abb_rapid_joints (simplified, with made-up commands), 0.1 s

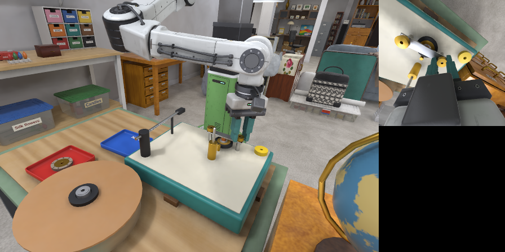R joints -14 70 -96 95 -110 86 60, 513 415 919, 0 0 -100, -77 63 0, 24. Torso joints 508. Base. Camera 982 618 1208, -67 -57 -47, -66 75 4
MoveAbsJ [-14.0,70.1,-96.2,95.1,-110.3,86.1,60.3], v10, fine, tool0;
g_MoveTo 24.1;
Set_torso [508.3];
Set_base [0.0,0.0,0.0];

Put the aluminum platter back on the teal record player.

MoveAbsJ [-13.5,67.3,-93.5,95.3,-112.8,88.8,88.0], v150, fine, tool0;
g_MoveTo 0.5;
